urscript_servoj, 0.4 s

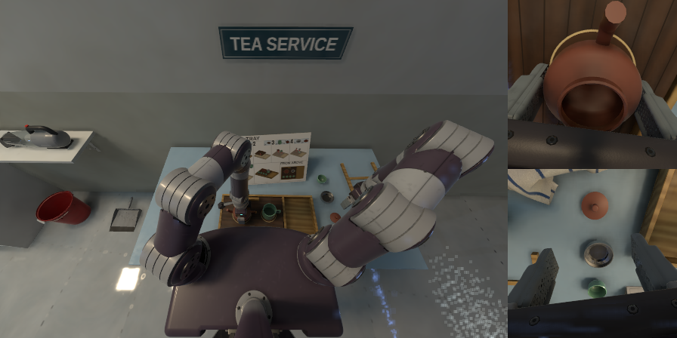R joints 47 24 36 101 0 19 -64, 294 -441 197, 0 0 -100, -29 96 0, 83. L joints -29 43 45 99 0 -7 -62, 296 58 60, -1 0 -100, 100 -2 -1, 94. Torso joints 847. Base. Head 0 57. Camera 12 -2 910, 54 0 -84, 0 -100 0
servoj([0.8246, 0.4160, 0.6276, 1.7579, 0.0046, 0.3370, -1.1194]) # right
rq_move(31) # right
servoj([-0.5042, 0.7531, 0.7824, 1.7270, -0.0004, -0.1143, -1.0831]) # left
rq_move(0) # left
set_torso([0.847])
set_base([0.000, 0.000, 0.0000])
set_head([0.0007, 0.9958])

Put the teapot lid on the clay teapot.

servoj([0.8809, 0.4746, 0.6470, 1.7223, 0.0065, 0.2970, -1.2898]) # right
rq_move(66) # right
servoj([-0.5016, 0.6253, 0.7641, 1.8276, 0.0002, -0.0689, -1.0820]) # left
set_base([0.000, 0.000, -0.0002])
